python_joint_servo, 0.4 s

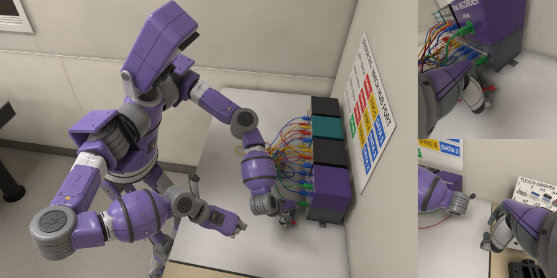R joints 132 75 -117 132 -120 45 -107, 447 -179 193, 2 34 -94, 100 6 5, 12, tips 17 28 107, 17 66 108, 7 43 74, -10 40 66. L joints 96 -1 -111 55 53 -87 156, 601 40 -4, 32 -5 -95, -15 -99 0, 0, tips 18 -35 106, 20 -56 108, 7 -44 68, -10 -40 60. Torso joints 470. Base. Camera 640 -649 1041, -34 64 -69, 89 45 -3
right.servo_j([2.296, 1.303, -2.045, 2.303, -2.093, 0.780, -1.869])
right.gripper.move(0.012)
right.move_thumb(0.017, 0.028, 0.107)
right.move_index(0.017, 0.066, 0.108)
right.move_middle(0.007, 0.043, 0.074)
right.move_ring(-0.010, 0.040, 0.066)
left.servo_j([1.681, -0.026, -1.932, 0.952, 0.930, -1.520, 2.715])
left.gripper.move(0.000)
left.move_thumb(0.018, -0.035, 0.106)
left.move_index(0.020, -0.056, 0.108)
left.move_middle(0.007, -0.044, 0.068)
left.move_ring(-0.010, -0.040, 0.060)
torso.move(0.470)
base.move(0.000, 0.000, 0.000)

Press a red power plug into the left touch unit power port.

left.servo_j([1.728, 0.035, -1.904, 1.161, 0.941, -1.633, 2.808])
left.gripper.move(0.001)
left.move_thumb(0.019, -0.045, 0.101)
left.move_index(0.021, -0.046, 0.103)
left.move_middle(0.007, -0.044, 0.064)
left.move_ring(-0.010, -0.041, 0.057)
